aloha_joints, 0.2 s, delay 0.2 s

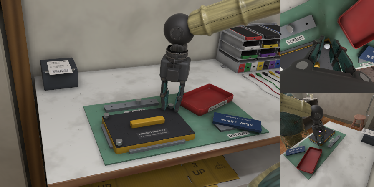R joints 136 27 45 106 -53 -65 88, 702 -97 47, 0 0 -100, -56 -83 0, 26. Torso joints 393. Camera -31 285 513, 82 -31 -47, -33 -94 5
[2.373, 0.480, 0.787, 1.856, -0.931, -1.131, 1.542, 0.24, 0.393]

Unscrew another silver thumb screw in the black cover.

[2.450, 0.400, 0.665, 1.856, -0.815, -1.042, 2.111, 0.07, 0.393]
